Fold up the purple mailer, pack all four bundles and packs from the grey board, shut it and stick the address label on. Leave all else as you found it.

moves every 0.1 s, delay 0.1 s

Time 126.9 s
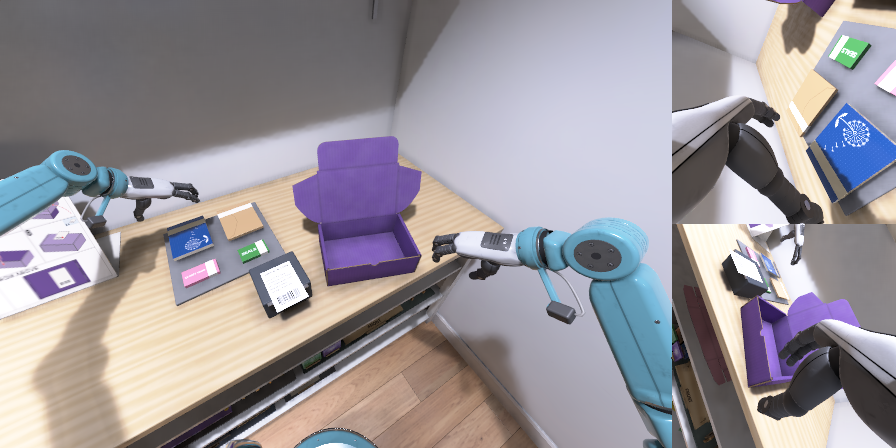C545 R562603324500596527415486551060t515509625i521584626m504584626e606596245 L388611374479593531418501443096t515522617i521384619m504384620e386553279 E500546

hold
R500505500e510497499 L500505500e501512500
R500513500e521496499 L500514500e502529499
R500522500e525498499 L501523500e502540499
R500526501e524501498 L500527501e503541500
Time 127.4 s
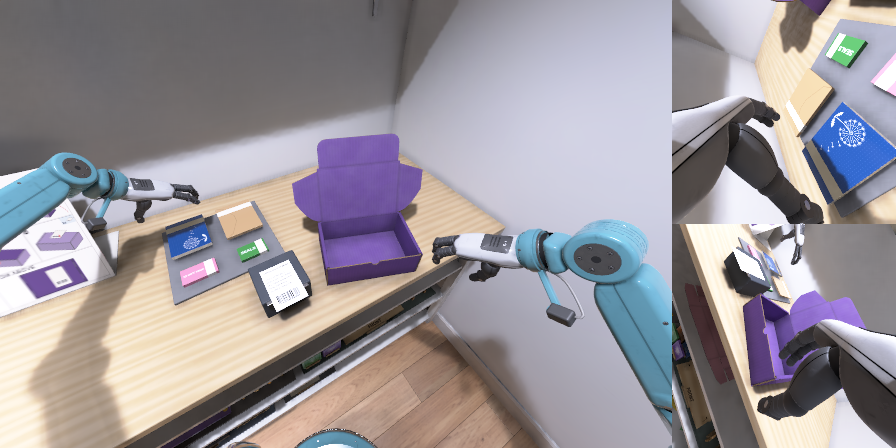C545 R562604323501596527415486551060t515509625i521584626m504584626e613591243 L389612373479593531418501443096t515522617i521384619m504384620e386559277 E500546

R500525500e520502499 L499526501e502538500
R500522499e517504501 L500522500500500500500e501535500
R500521499e517502502 L500519500e500534500
R500517500e518499504 L500515500e499532499
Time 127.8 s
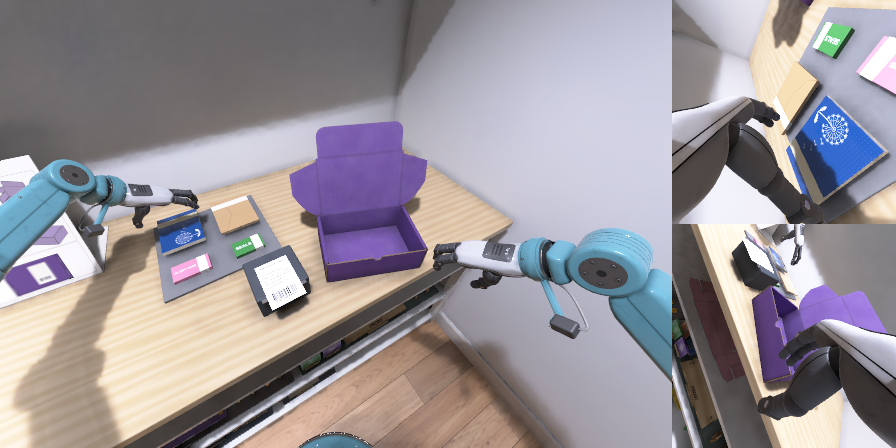C545 R562605320501596527415486551060t515509625i521584626m504584626e621583239 L388613370479593531418500443096t515522617i521384619m504384620e387565274 E500546

R500508500e516493505 Le500525499
Re510491503
hold
hold
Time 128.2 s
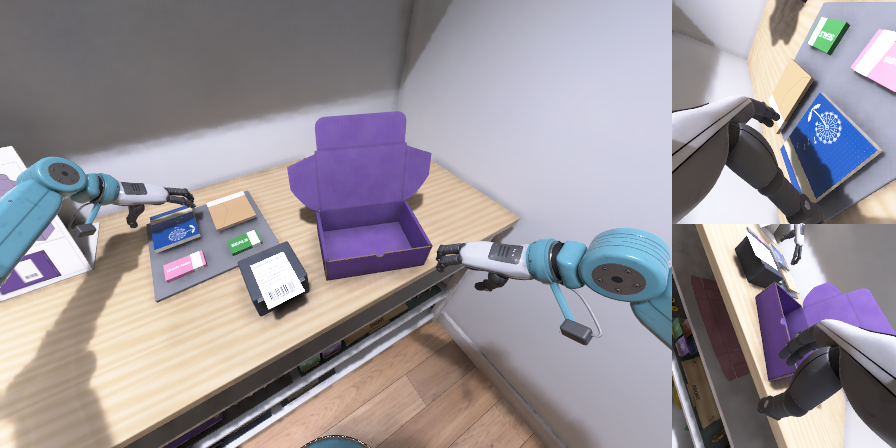C545 R562603318500596528415486551060t515509625i521584626m504584626e626576239 L388610368479593531418501443096t515522617i521384619m504384620e387567272 E500546

L500502500
hold
L501501501
L503501503
